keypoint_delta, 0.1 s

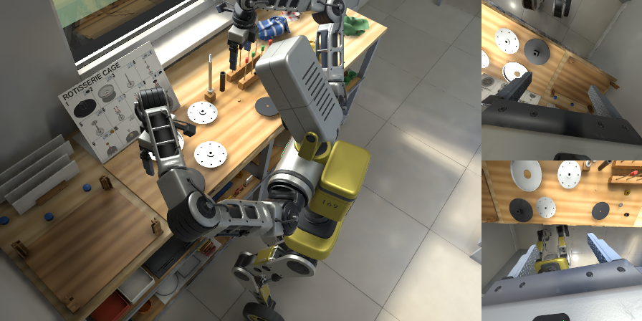R 54 814 984, -1 100 0, 43 0 90, 95. L -157 881 638, 0 100 0, -42 0 -91, 110. Base. Camera 1276, 5 81 58, 100 -7 0

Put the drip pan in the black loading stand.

R480536500508501543478499468 L500500500 B500500500
